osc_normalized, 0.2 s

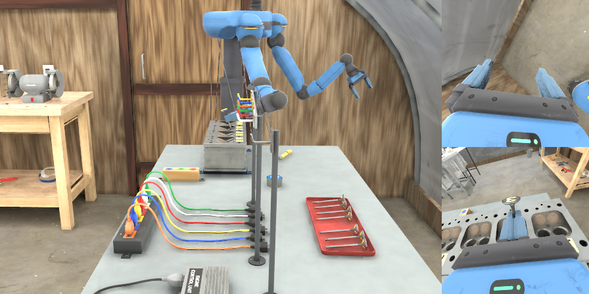R 244 -830 170, -86 -38 -35, -40 92 0, 4. L 619 289 143, 47 27 -84, -58 -62 -52, 94. Base. Camera 1024 -2489 580, -42 86 -28, 90 44 0

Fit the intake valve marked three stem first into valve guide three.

[0.019, 0.009, -0.051, 0.000, 0.000, 0.000, 1.00, 0.000, 0.000, 0.000, 0.000, 0.000, 0.000, -1.00, 0.000, 0.000, 0.000]
